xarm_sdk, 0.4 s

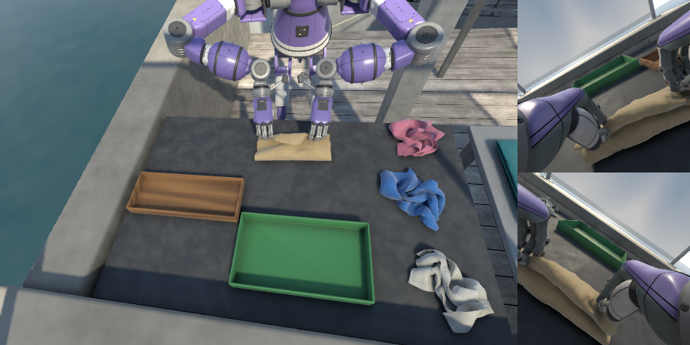R 497 -121 874, 19 5 -98, 98 0 19, 0, tips 16 49 120, 21 55 125, 4 54 124, -12 52 122. L 498 34 869, 19 -12 -97, -98 0 -20, 0, tips 16 -45 121, 22 -58 125, 4 -55 123, -13 -54 122. Base. Camera 1129 -38 1647, -52 -12 -85, -7 99 -11
right.set_servo_cartesian([496.6, -121.5, 874.3, 169.0, -3.1, 90.5])
right.set_gripper_position(0)
right.move_thumb(15.7, 48.6, 120.1)
right.move_index(21.3, 55.2, 124.8)
right.move_middle(4.3, 53.7, 123.9)
right.move_ring(-12.5, 51.5, 121.8)
left.set_servo_cartesian([497.7, 33.7, 869.4, -168.6, -6.8, -91.4])
left.set_gripper_position(0)
left.move_thumb(16.5, -45.2, 121.1)
left.move_index(21.8, -58.3, 125.5)
left.move_middle(3.9, -55.3, 123.2)
left.move_ring(-12.5, -53.6, 121.9)
base.move(0.0, 0.0, 0.0)

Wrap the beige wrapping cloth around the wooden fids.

right.set_servo_cartesian([470.2, -122.1, 862.1, 162.9, -4.2, 91.2])
right.move_thumb(17.5, 58.1, 115.6)
right.move_index(20.2, 44.6, 120.5)
right.move_middle(4.6, 49.6, 121.9)
right.move_ring(-12.5, 52.3, 121.8)
left.set_servo_cartesian([479.7, 33.4, 860.2, -162.6, -6.3, -92.1])
left.move_thumb(17.7, -57.3, 115.9)
left.move_index(20.1, -45.3, 120.2)
left.move_middle(4.1, -53.2, 122.2)
left.move_ring(-12.5, -54.3, 121.9)
base.move(0.3, 0.0, 0.0)
